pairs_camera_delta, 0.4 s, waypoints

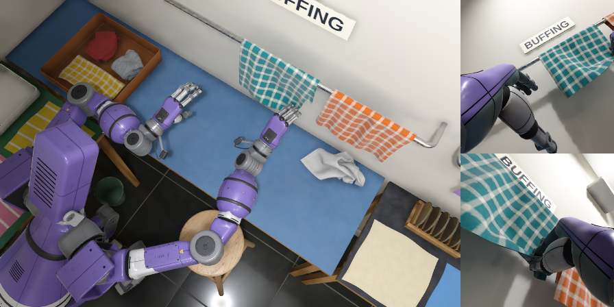R 195 -140 1174, 69 -60 42, 13 -46 -88, 0, tips 16 44 125, 22 52 126, 4 47 126, -12 47 121. L -122 -168 1217, 64 -43 64, -33 60 73, 92, tips 15 7 124, 21 -100 125, 4 -100 125, -12 -101 121. Base. Camera 2126, 1 -35 -93

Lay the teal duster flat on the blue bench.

R: position x=-24 y=-40 z=+15 rotation rx=+0.0 ry=-0.9 rz=-2.3 thumb thumb_x=+4 thumb_y=+37 thumb_z=-22 index index_x=-4 index_y=-23 index_z=-12 middle middle_x=+2 middle_y=-12 middle_z=-7 ring ring_x=+0 ring_y=+1 ring_z=+0 | L: position x=+0 y=+0 z=+0 grip=-1 thumb thumb_x=+0 thumb_y=+0 thumb_z=+0 index index_x=+0 index_y=+0 index_z=+0 middle middle_x=+0 middle_y=+0 middle_z=+0 ring ring_x=+0 ring_y=+0 ring_z=+0 | base forward=+0 left=+0 turn_left=-2.8
